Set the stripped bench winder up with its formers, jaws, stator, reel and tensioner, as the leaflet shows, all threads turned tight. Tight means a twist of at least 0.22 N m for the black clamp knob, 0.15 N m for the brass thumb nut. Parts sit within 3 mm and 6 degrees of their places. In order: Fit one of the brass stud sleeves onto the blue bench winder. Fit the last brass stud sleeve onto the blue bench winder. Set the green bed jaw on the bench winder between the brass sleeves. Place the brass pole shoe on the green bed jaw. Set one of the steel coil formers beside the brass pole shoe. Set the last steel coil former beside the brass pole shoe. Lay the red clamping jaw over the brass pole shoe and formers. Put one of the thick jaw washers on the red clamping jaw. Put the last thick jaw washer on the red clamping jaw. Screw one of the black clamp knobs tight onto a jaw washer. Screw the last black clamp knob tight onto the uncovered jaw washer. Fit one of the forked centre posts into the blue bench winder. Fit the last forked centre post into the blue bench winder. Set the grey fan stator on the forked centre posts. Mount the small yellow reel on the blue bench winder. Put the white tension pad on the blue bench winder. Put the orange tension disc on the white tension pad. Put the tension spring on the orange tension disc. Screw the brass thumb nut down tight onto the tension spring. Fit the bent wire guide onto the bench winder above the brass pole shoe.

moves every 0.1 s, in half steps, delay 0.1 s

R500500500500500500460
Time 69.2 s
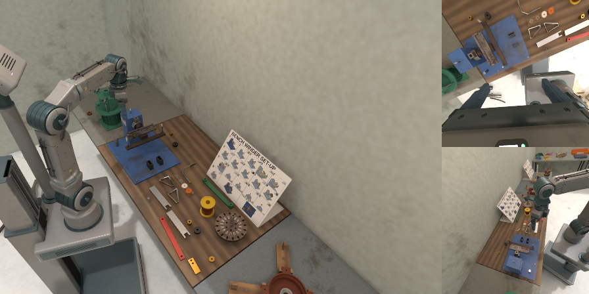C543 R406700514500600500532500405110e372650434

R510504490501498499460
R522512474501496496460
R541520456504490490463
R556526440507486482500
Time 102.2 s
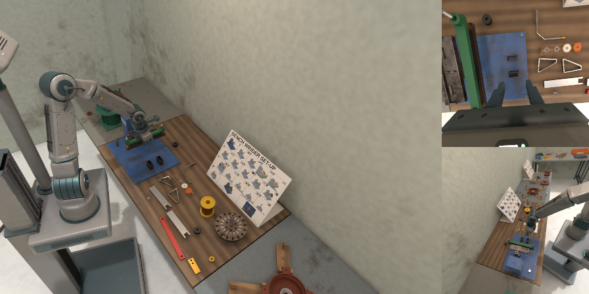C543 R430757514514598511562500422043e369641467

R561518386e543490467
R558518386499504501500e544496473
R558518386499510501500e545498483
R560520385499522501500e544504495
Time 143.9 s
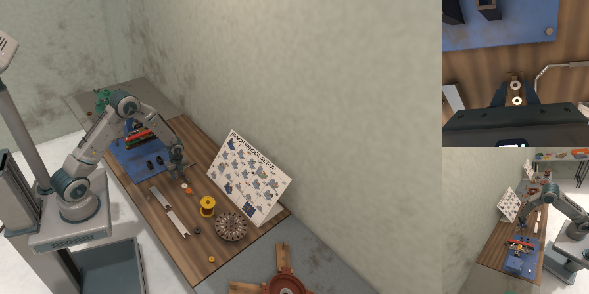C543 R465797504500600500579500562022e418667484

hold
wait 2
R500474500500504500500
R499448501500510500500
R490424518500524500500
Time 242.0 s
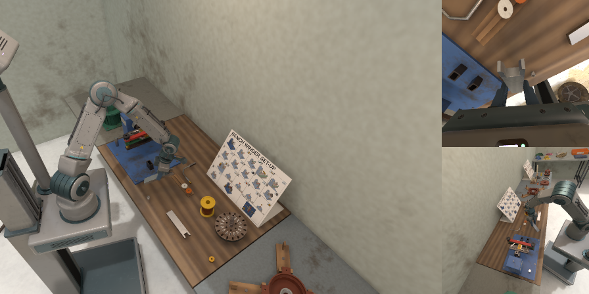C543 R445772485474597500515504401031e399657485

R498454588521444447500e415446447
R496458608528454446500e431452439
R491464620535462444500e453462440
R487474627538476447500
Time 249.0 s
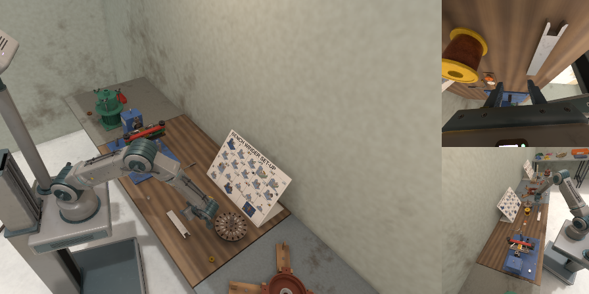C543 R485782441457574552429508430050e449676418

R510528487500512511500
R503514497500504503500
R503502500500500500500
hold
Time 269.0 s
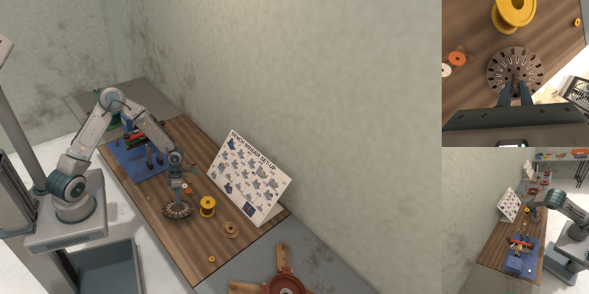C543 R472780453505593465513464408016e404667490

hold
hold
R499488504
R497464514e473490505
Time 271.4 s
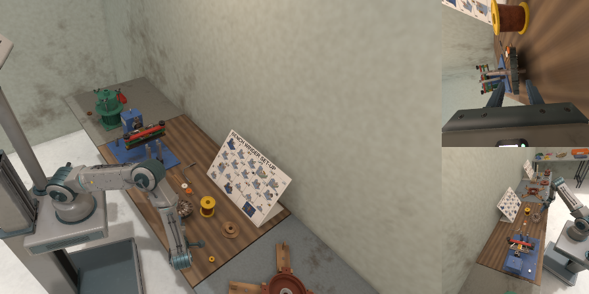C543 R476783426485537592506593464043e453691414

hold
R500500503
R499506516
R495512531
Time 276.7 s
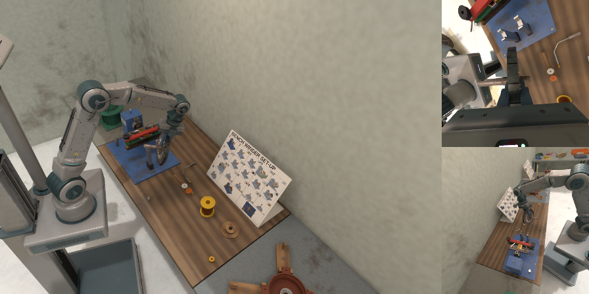C543 R452730498469595489590533529016e398646462

R492488534504478493500
R492506526504480493500
R486520526504480493500
R476524530504480493500
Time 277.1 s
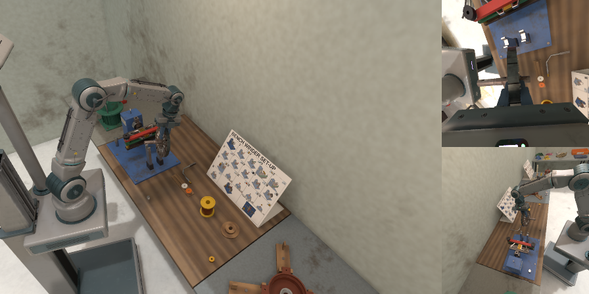C543 R450730506480597487585523548016e395645463

R467526543506480494500
R462528547506480494500
R461528549503488497500
R464524546e492512531
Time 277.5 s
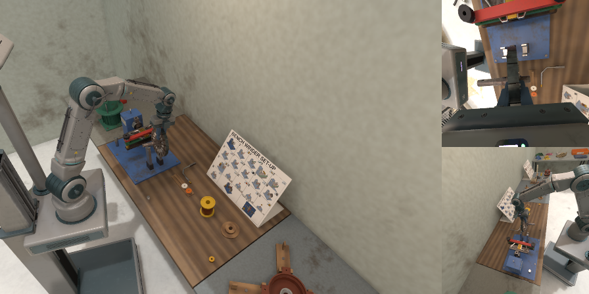C543 R443739515488599489578516560016e393646466

R468518539
R473512530500500500500
R479506521
R485502516
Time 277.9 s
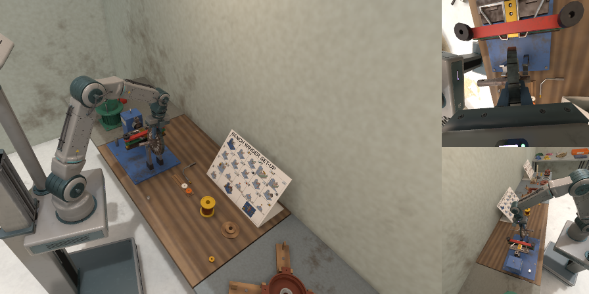C543 R437744523488599489578516561016e391647471

R490498510
hold
hold
R500486497499500501500
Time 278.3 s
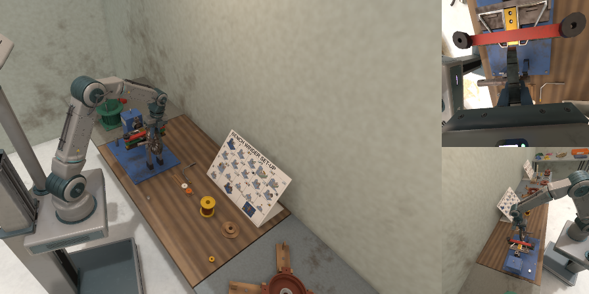C543 R435746526488599489578516561016e391648472

hold
hold
hold
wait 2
R499488496
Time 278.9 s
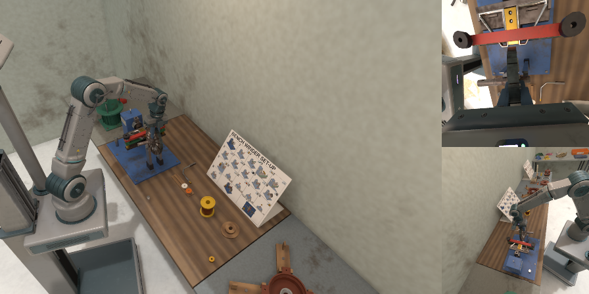C543 R435746525488599489578517561016e391648472

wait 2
R499488499
hold
R499490499
R497494497500498503500
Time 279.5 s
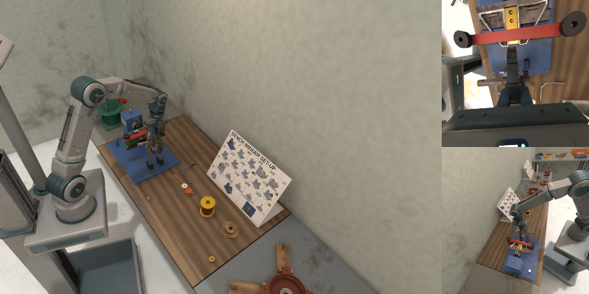C543 R435746525488599489578517561016e391648472

R499498496
R499504496
R500506497
R499508499
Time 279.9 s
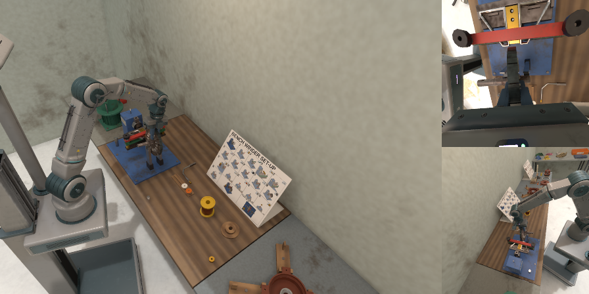C543 R435748525487599489577517561016e392648472

R500502500
R501496501
hold
R503490500
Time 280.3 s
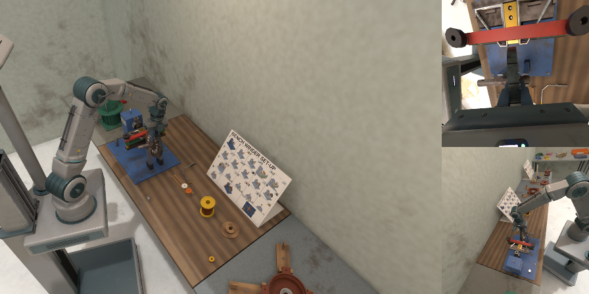C543 R435751525487599489577517561016e393649474

R501492499501500499500
R499494499507500493500
R496494496510500487500
R493494493511500486500
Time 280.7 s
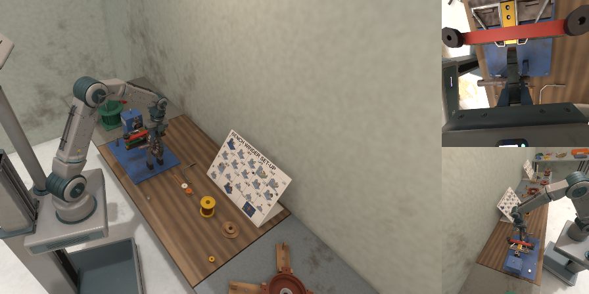C543 R436752525490599492577513562016e392649473

R494496494510500490500
R496496496507502493500
R497494497503502494500
R497492497
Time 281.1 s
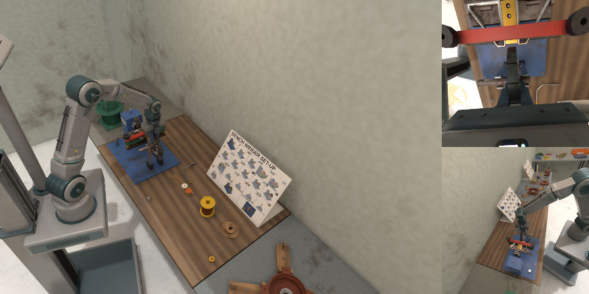C543 R435754525498600499578502562016e389646469

hold
R499490499
R499490499500500500500
hold
hold
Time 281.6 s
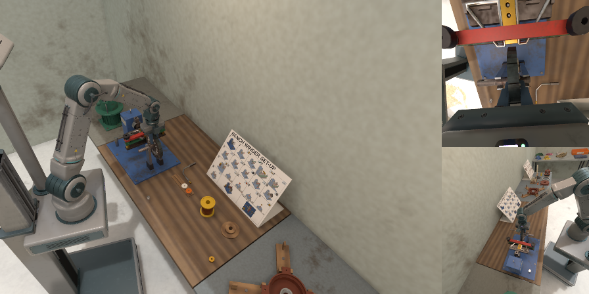C543 R435754524500600499579500562016e388645469

R499500499501500499511
hold
hold
hold
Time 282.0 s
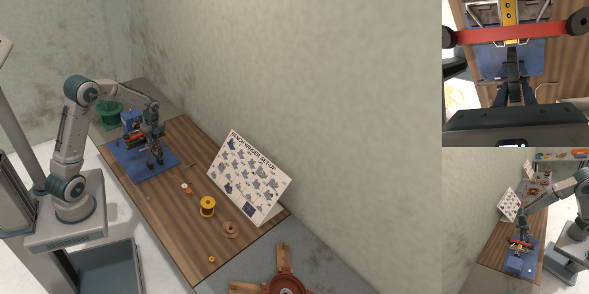C543 R434754524501600500579499562027e388645469

R499488499499500501500
R499460499
R500434500
R500418500
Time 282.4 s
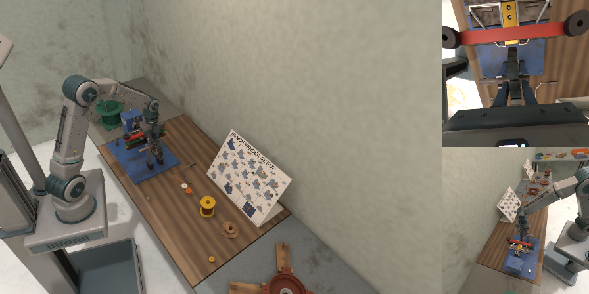C543 R434750524500600500579500562027e387644467

R506422491500500500540
R517440477500500500540
R536460454500500500540
R557476430500500500534
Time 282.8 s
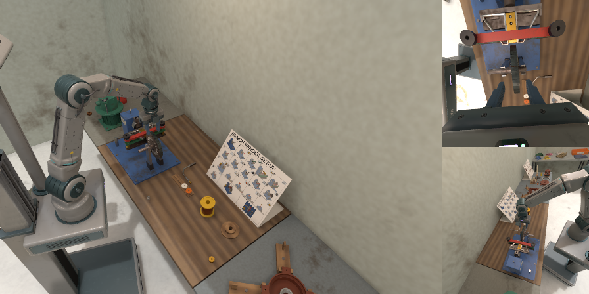C543 R437734521501600500579500562067e384640458

R573494411499508501500
R582514407499524501500e520502491
R588532413500540500500
R588542418500550500500
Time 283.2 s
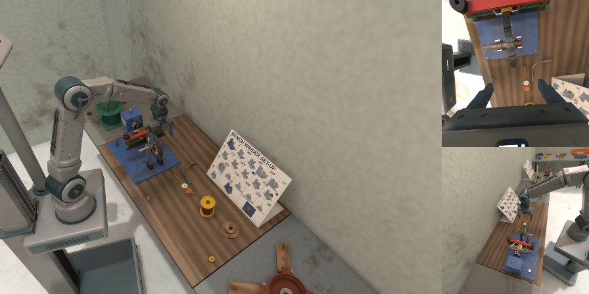C543 R450733505500600500583500555094e387640455

R588548418500556500500
R588552418499558499500
R587554423499562499500
R587554423499564499500
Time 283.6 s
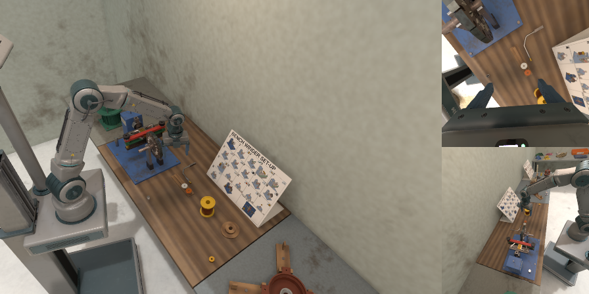C543 R469743488500600500598500519094e397644458

R588554421500564500500e568540522
R587554423501562499500
R585556421500560497500
R584556420499556499500
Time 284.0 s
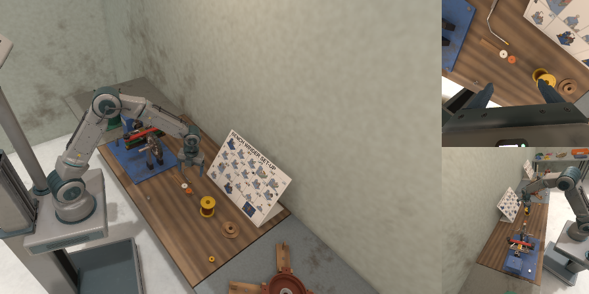C543 R490756470500600500594500467094e416655463

R580554424500548500500
R571552436500540500500
R549548453501528499500
R525546474500514497500
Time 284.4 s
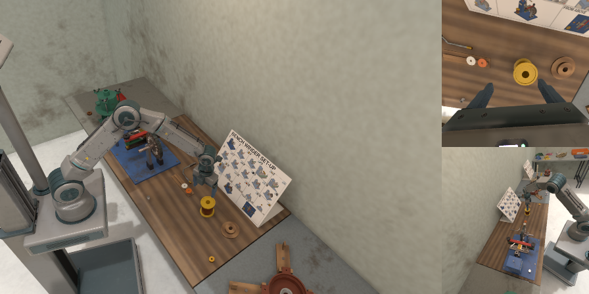C543 R505766456499600500579500439094e429665462

R510534490
hold
hold
R499498501500500500500
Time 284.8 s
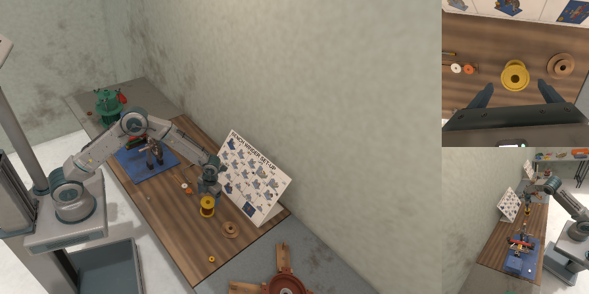C543 R509774452500600499575500434094e434670461

hold
R500508500e503508508
R500522500
R500534500
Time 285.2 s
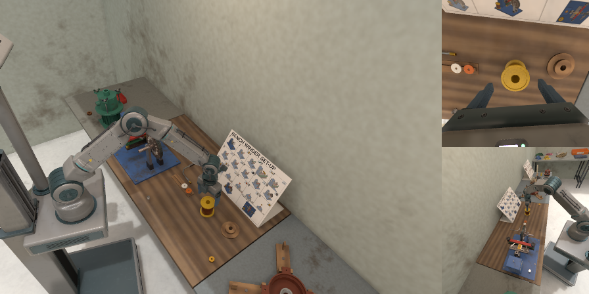C543 R509774453500600500575500434094e434670461

R501538499
R500536500
R499530501
R500522500
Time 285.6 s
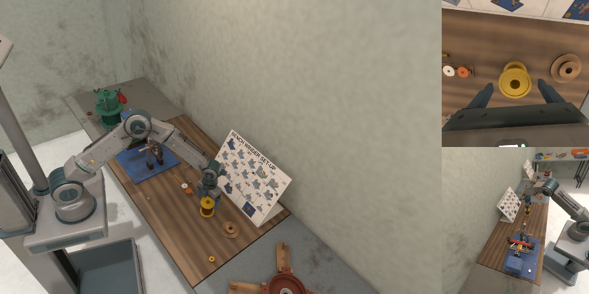C543 R509781453500600499575500434094e436674462

R501512499
R500506500
hold
hold
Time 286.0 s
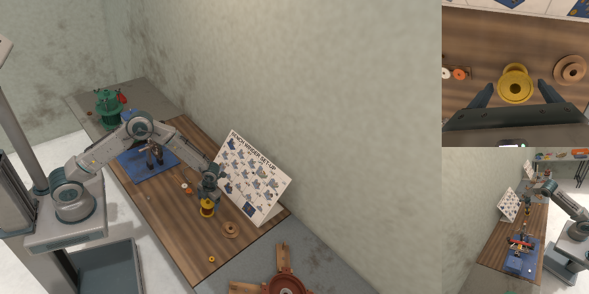C543 R509785453500600500575500434094e437675462

R500500497500500500460
R500498497500500500460
R500498500500500500460
R500498500500500500490
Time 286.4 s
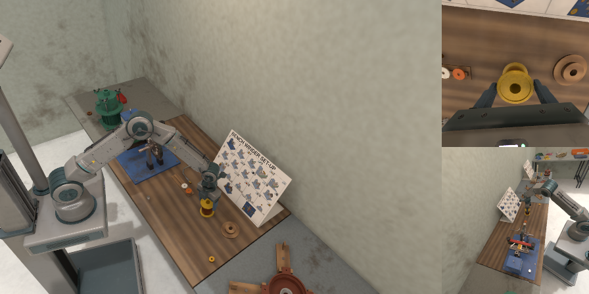C543 R509785453500600500576500434070e438675462

R500498500501500501490
R500498500500500500490
R500500500500500500500
hold
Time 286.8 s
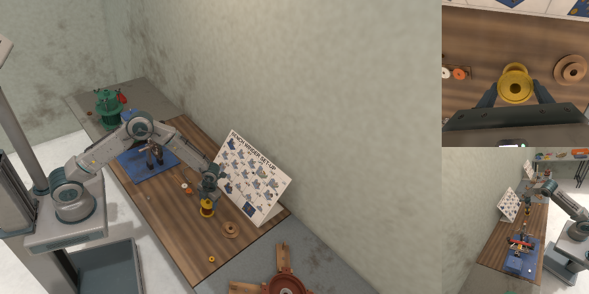C543 R509785453500600500575500434070e438675462

hold
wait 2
R500472500
R499444501
R490418507
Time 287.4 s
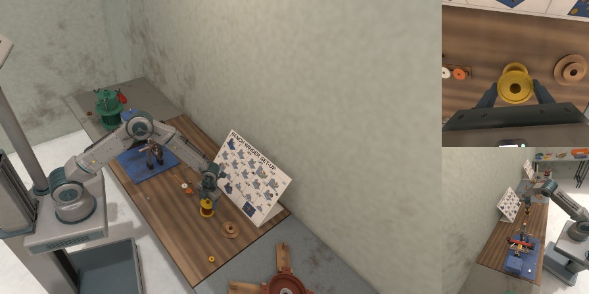C543 R508784453499600499576500434070e437675462

R475410517
R448414539e434442516
R426422556
R409432567500502500500
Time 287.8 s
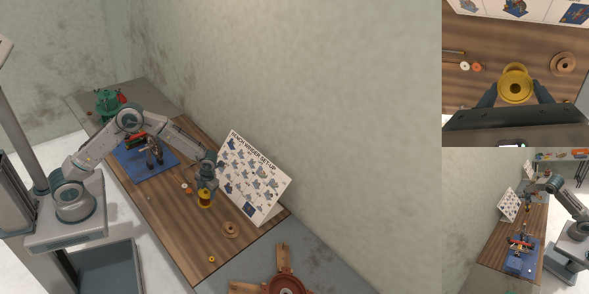C543 R503767456500600500575500434070e427664463

R405440569
R399446569500504500500
R396448569
R395450568501502501500
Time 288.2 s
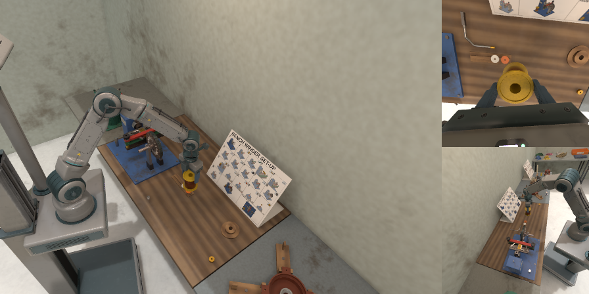C543 R483755471500600499574499433070e407651465

R395450565501504501500
R393452561500504500500
R390452561500504500500e422466466
R388454558500504500500
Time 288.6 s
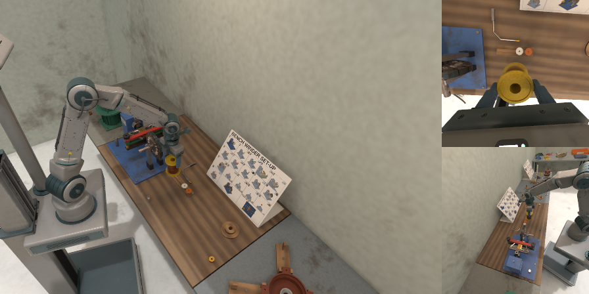C543 R461745484500600500573500431070e389642459

R387456555500504500500
R387458555501504501500
R390460558501504501500
R392462565500504500500
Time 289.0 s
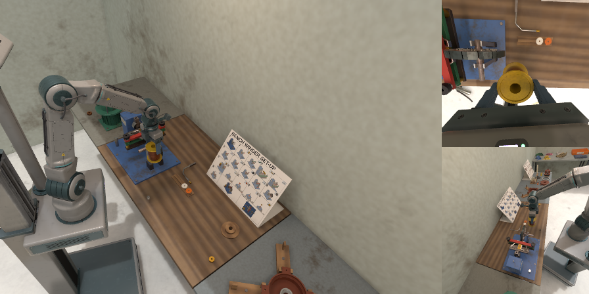C543 R437736496500600500570500429070e376636448

R393464572500504500500
R398468579501504501500
R402470583501504501500
R406474587500504500500
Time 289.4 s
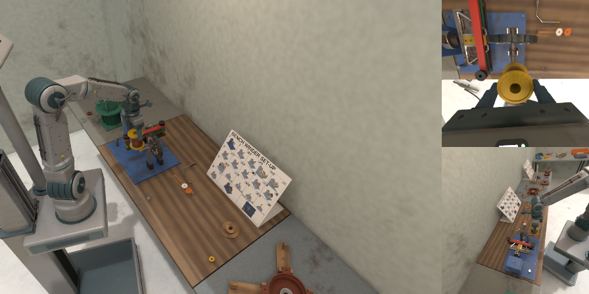C543 R414730511500600500568500427070e371635443

R409476593500504500500
R415480599500504500500
R418484601501504501500
R421494601e468524575
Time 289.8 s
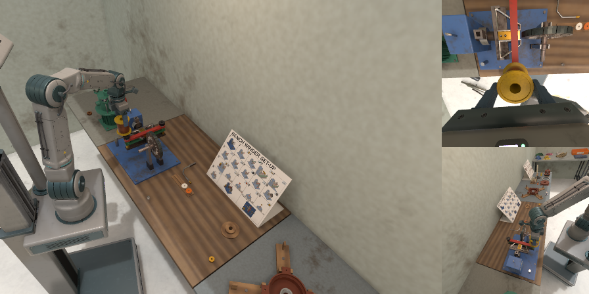C543 R393725533500600499565499424070e366638456

R420506598500504500500
R425530591
R437556578
R461588551503502500500
